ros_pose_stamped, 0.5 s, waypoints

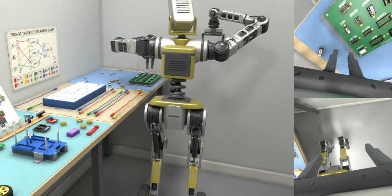R 309 -171 266, 0 -1 -100, 0 -100 1, 110. L 487 270 71, 9 6 -99, -53 85 0, 26. Base. Camera -1690 -166 536, 93 19 -30, 21 -98 2
right_pose: {position: {x: 0.3094, y: -0.1708, z: 0.2663}, orientation: {x: 1.000, y: 0.000, z: 0.001, w: 0.004}}
right_gripper: {position: 0.1100}
left_pose: {position: {x: 0.4871, y: 0.2698, z: 0.0709}, orientation: {x: -0.272, y: 0.961, z: 0.017, w: 0.053}}
left_gripper: {position: 0.0262}
base: {forward: 0.0000, left: 0.0000, turn_left: 0.000}

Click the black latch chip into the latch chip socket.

right_pose: {position: {x: 0.3094, y: -0.1709, z: 0.2662}, orientation: {x: 1.000, y: 0.000, z: 0.000, w: 0.000}}
left_pose: {position: {x: 0.5285, y: 0.2787, z: 0.0364}, orientation: {x: -0.413, y: 0.906, z: 0.038, w: 0.081}}
base: {forward: 0.0003, left: 0.0000, turn_left: 0.000}
